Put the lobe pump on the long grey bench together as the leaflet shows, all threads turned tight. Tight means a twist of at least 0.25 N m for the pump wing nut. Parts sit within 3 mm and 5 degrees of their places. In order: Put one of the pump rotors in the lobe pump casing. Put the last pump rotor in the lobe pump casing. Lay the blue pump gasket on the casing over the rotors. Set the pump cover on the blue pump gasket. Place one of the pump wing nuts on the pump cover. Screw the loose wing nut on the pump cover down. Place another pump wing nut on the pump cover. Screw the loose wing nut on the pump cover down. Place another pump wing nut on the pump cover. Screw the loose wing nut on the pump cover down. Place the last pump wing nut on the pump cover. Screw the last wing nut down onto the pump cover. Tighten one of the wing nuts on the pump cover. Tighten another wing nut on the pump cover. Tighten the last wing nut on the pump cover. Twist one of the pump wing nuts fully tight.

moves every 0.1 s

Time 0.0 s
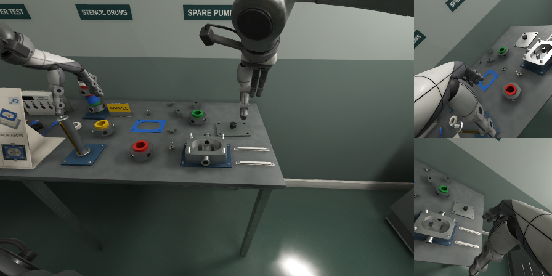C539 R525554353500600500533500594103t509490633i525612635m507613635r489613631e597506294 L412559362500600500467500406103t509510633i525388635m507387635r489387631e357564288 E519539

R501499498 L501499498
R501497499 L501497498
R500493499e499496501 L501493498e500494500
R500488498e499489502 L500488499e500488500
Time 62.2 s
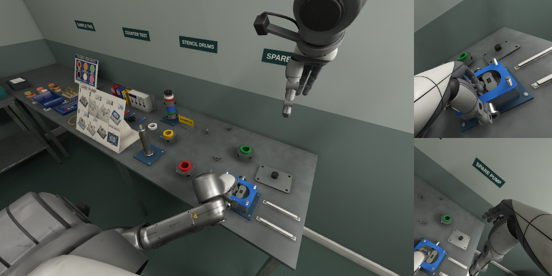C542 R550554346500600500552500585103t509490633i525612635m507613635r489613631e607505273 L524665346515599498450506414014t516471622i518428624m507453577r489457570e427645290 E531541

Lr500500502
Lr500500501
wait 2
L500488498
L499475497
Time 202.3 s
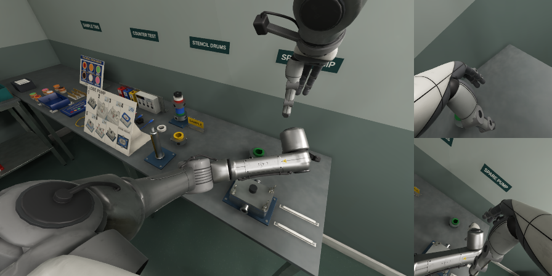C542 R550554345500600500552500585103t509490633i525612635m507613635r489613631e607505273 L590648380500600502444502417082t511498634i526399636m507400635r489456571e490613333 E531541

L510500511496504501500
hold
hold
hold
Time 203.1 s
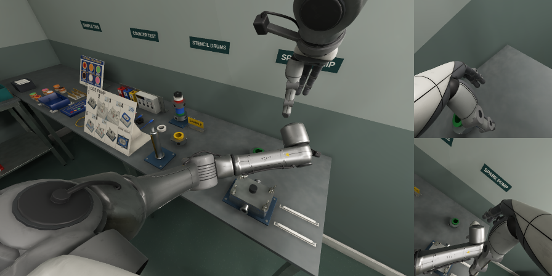C542 R550554346500600500552500585103t509490633i525612635m507613635r489613631e607505273 L592649382500600500442500418083t511499634i526399636m507400635r489456571e493609334 E531541

hold
hold
hold
hold
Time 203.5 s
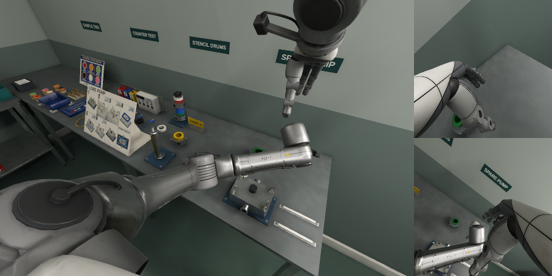C542 R550554345500600500552500585103t509490633i525612635m507613635r489613631e607505273 L592649382500600500442500418083t511499634i526399636m507400635r489456571e493609334 E531541

done
